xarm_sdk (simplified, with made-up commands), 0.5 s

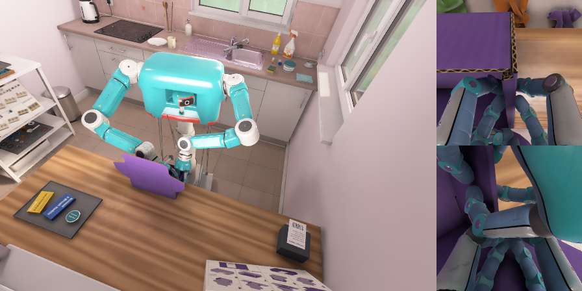R 489 55 958, 35 72 -60, 74 18 65, 2, tips 0 -8 121, 6 0 121, 0 7 121, -6 0 121. L 435 68 918, 41 -8 -91, -49 82 -30, 13, tips 0 15 119, 12 0 119, 0 -11 119, -15 0 120. Base. Camera 1042 236 1840, -69 0 -72, -10 99 10
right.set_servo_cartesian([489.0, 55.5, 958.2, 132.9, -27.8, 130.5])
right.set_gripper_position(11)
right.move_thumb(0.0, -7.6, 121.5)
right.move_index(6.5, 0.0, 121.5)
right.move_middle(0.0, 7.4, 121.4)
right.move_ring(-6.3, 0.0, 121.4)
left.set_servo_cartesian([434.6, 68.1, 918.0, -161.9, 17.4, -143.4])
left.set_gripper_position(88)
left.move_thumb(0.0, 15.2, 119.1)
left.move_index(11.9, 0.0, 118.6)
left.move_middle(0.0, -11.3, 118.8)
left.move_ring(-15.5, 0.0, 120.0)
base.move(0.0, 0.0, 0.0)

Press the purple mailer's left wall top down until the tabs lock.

right.set_servo_cartesian([487.1, 53.0, 938.9, 132.8, -27.8, 130.4])
right.set_gripper_position(0)
right.move_thumb(0.0, -2.9, 119.1)
right.move_index(-1.8, 0.0, 117.0)
right.move_middle(0.0, -1.6, 117.0)
right.move_ring(1.7, 0.0, 116.8)
left.set_servo_cartesian([434.5, 67.4, 918.1, -161.9, 17.4, -143.4])
left.set_gripper_position(0)
left.move_thumb(0.0, 13.2, 118.2)
left.move_index(5.9, 1.0, 115.6)
left.move_middle(1.0, -6.5, 115.9)
left.move_ring(-9.3, 1.0, 117.0)
base.move(-0.1, 0.0, 0.0)
